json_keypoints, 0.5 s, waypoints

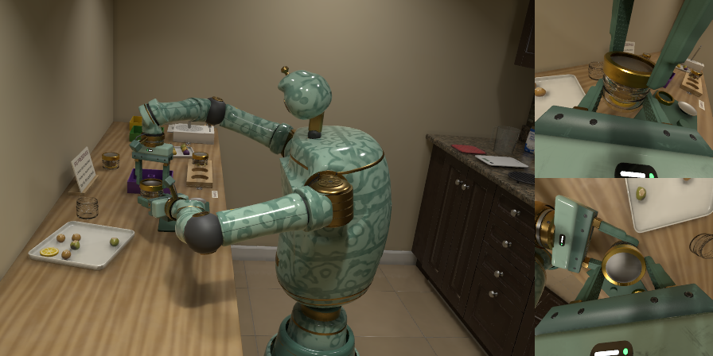R 541 -127 1049, 0 -1 -100, 96 -27 0, 71. L 542 -127 996, 59 -80 -12, -80 -60 1, 63. Base. Camera 398 1370 1596, -13 -94 -32, -99 10 10
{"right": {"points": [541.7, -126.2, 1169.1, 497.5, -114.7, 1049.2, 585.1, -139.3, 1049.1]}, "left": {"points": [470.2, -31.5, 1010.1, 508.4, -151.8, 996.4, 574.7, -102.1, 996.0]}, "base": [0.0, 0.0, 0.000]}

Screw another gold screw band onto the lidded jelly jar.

{"right": {"points": [540.6, -126.7, 1169.5, 530.6, -88.0, 1049.3, 551.6, -166.3, 1049.7]}, "left": {"points": [469.9, -31.5, 1011.3, 512.2, -148.7, 997.6, 570.4, -105.0, 997.1]}}
